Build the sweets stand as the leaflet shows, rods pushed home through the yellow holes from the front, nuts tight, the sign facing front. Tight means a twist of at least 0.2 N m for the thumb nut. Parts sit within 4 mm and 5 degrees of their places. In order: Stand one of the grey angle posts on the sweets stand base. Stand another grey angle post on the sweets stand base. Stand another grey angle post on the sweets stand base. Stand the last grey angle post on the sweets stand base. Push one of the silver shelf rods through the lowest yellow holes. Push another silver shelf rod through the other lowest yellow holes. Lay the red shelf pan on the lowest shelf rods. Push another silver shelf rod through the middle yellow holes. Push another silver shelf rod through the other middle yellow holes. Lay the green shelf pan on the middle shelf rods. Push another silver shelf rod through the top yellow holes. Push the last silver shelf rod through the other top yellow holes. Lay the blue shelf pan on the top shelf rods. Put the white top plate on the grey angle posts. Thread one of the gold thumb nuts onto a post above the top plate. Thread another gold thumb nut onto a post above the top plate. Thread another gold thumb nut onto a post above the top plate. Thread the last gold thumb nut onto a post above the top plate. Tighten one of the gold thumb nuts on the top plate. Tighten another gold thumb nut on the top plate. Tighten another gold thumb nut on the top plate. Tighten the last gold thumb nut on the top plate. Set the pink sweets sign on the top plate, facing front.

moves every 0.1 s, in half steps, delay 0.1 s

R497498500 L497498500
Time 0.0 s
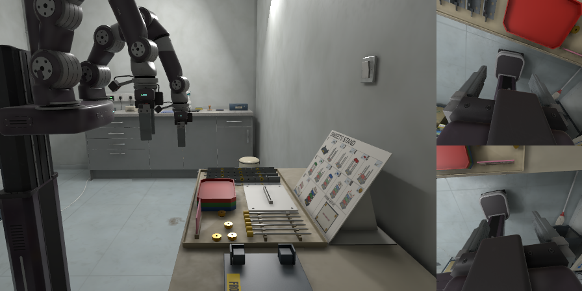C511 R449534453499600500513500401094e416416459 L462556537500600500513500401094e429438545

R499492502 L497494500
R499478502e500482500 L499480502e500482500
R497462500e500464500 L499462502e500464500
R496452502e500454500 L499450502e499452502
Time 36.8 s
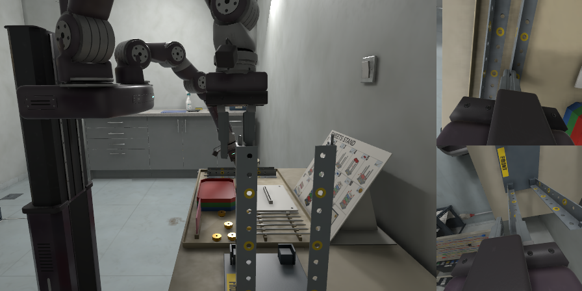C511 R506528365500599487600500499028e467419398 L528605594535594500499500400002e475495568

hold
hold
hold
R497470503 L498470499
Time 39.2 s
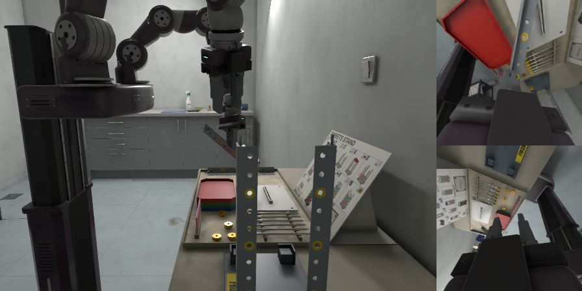C511 R503512415501595530407512466037e458406414 L510557512493592461583483446002e489440532

R494496547516574524500 L472458378485468534500
R496498546515568526500 L477464400487474528500
R496498546517570527500 L482472428491482521500
R495496553517576533500 L491482461493490512500
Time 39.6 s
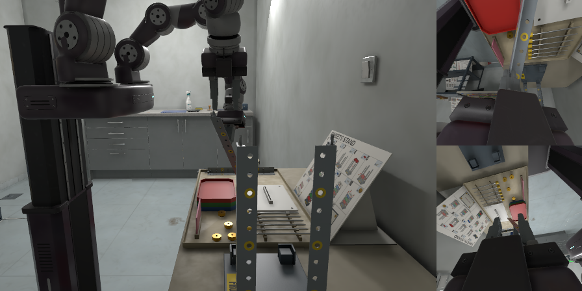C511 R503512425502592540402494518037e459405416 L506550491483586452593498464002e489437521

R494494560518582538500 L496492486496496505500
R494496563518586541500
R494496563518588544500 L496498502
R493496562520586548500
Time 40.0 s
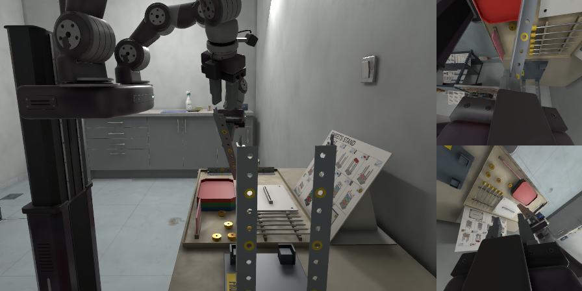C511 R502511437503587549436464568037e460405419 L505549489482585450594500466002e489437520

R494494560522584549500
R495494559522582549500
R497494557521576546500
R496496549519564539500
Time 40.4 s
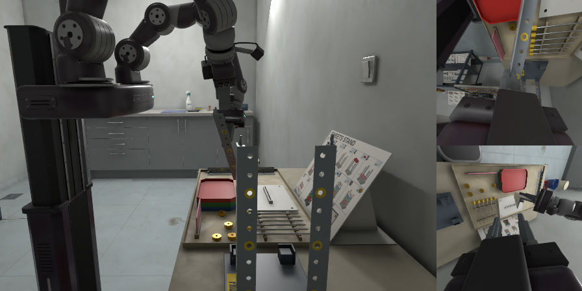C511 R502511450505581559500441581037e461405421 L505549489482585450594500466002e489436520

R496496536514548530500
R496496520509528518500
R496498507
hold
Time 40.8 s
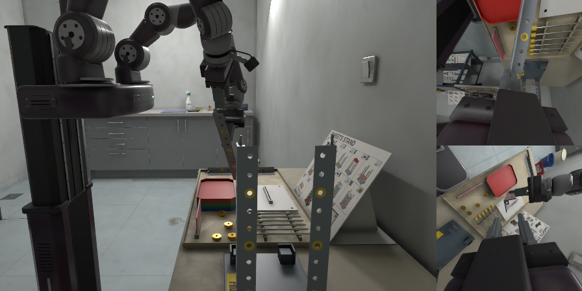C511 R502510455508578562528438574037e462406423 L505549489482585450594500466002e489436520

hold
hold
hold
R498520512
R499542523
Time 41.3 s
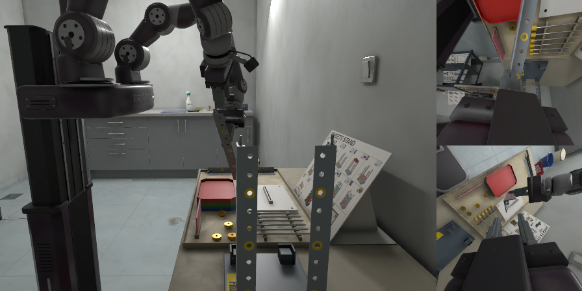C511 R502511455508578563527438574037e463407423 L505549489482585450594500466002e489436520

R499548526
R499544526500502500500 L500498500
R501536524
R499528523
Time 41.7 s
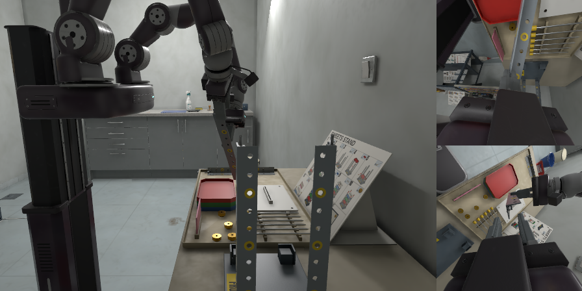C511 R502521460508578563528438573037e470413426 L505549489482585450594500466002e489437520

R497516513
R496504505500500500500
hold
R498498499500500500463
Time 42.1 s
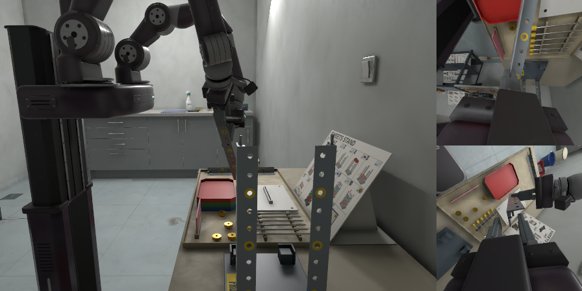C511 R502524463508578563528438573037e471414427 L505549489482585450594500466002e489436520

hold
hold
hold
hold
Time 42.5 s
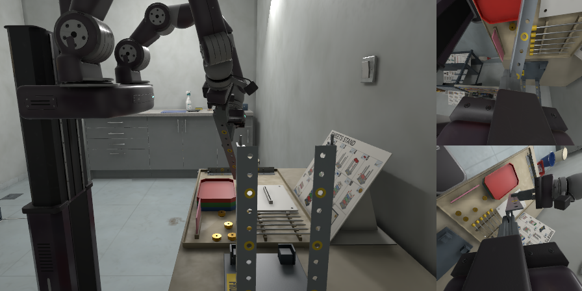C511 R502524463507578563528438573002e472414427 L505549489482585450594500465002e489437520

hold
L497498500500500500532
hold
hold
hold
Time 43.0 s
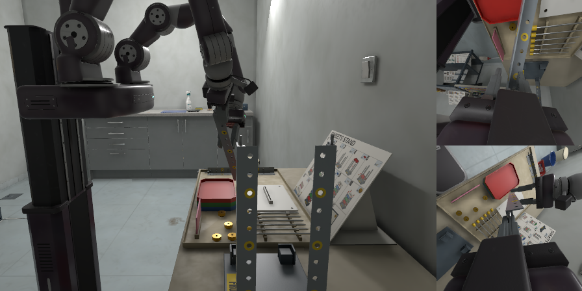C511 R502524462507578562528439574002e471414427 L505549489482585451594500465034e489437520

L501486508
L506464521
R502496494496490492500 L509450539500502497500
R508492484491470477500 L511450559502506494500
